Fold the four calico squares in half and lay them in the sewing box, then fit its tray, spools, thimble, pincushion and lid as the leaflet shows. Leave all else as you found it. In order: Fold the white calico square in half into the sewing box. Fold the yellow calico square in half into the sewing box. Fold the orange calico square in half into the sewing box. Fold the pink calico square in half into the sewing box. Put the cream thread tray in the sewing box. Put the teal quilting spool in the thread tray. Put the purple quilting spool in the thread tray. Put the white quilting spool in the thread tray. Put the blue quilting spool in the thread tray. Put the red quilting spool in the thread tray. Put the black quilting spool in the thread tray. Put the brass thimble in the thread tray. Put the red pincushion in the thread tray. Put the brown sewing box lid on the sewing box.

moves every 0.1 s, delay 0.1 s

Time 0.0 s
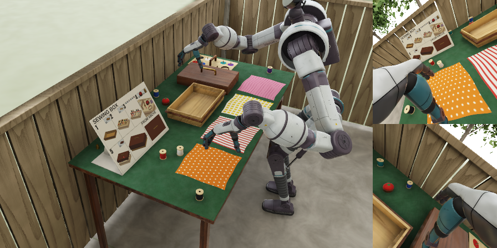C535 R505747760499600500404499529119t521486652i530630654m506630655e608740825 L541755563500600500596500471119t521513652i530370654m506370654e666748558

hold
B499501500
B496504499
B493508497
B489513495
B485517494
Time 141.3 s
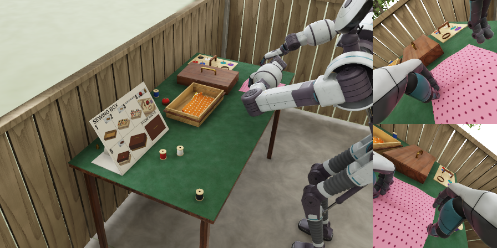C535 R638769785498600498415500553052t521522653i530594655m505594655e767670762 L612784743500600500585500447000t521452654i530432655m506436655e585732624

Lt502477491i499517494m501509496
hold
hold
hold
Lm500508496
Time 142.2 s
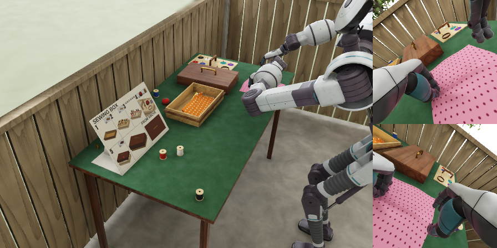C535 R638769785498600498415500553052t521522653i530594655m505594655e767670762 L612785743500600501585500448000t522448653i530436655m505439654e585733624

hold
hold
L500500500
L500498500
L500493500
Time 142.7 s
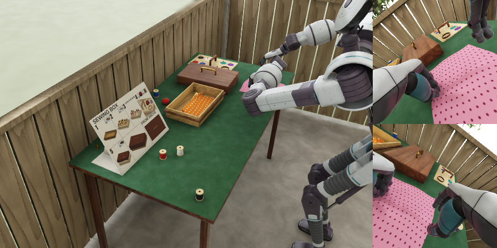C535 R638769786498600497415500553052t521522653i530594655m505594655e767670762 L612785743500600500585500448000t522448653i530436655m505439654e585733624

L500488500
L500485501
L501484501
L502483502e497490505
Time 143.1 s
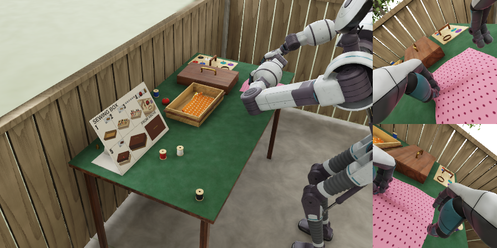C535 R638769786498600497415500553052t521522653i530594655m505594655e767670762 L612780743500600500585500448000t521448653i531436655m505439654e585731624

L502483502e493481508
L501483503e491475509
L501484503e494481508
L502485503e498489506
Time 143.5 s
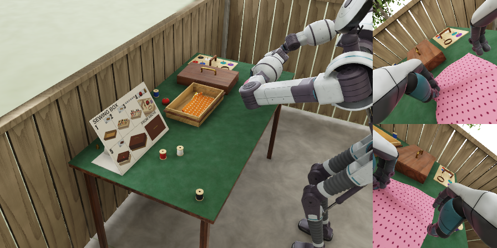C535 R638769786498600497415500553052t521522653i530594655m505594655e767670762 L613772744500600500585500448000t521447653i531436655m505439654e582724627

L502488503e500494505
L502491503e501496504
L501495502e501498503
Le500499501
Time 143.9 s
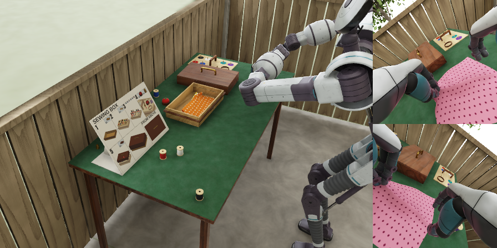C535 R638769786498600497415500553052t521522653i530594655m505594655e767670762 L614767745500600500585500448000t521447653i531436655m505439654e582721629

hold
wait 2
R499504499
R499507499
R497512498501500500500 L500500500
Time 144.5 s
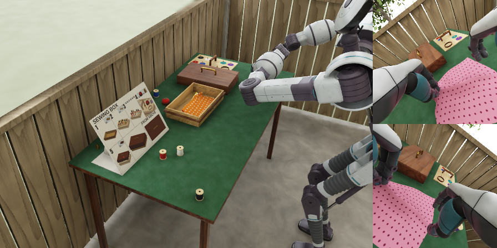C535 R638770785498600497415500553052t521522653i530594655m505594655e767671762 L614767745500600500585500448000t521447653i531436655m505439654e582720630

R496516497501501500500
R496517496501501499500
R496515497
R497511497501501500500
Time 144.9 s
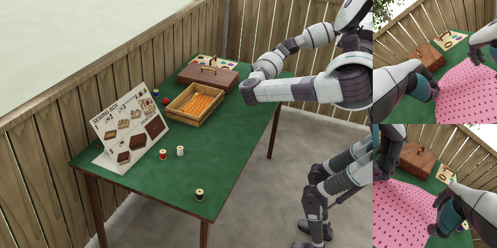C535 R636776784499600498415500553052t521522653i530594655m505594655e764673764 L614767745500600500585500448000t521447653i531436655m505439654e582720630

R499507498
R500503499
R500501500
hold
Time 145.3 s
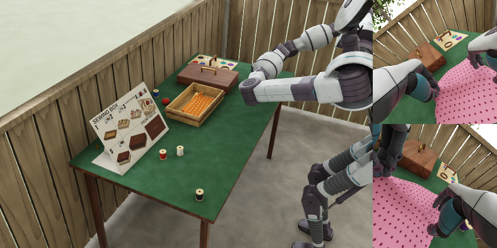C535 R636779784499600499416499554052t521522653i530594655m505594655e762674765 L614767745500600500585500448000t521447653i531436655m505439654e582720630

hold
R500502500
R500505500
R500507500
R500508500
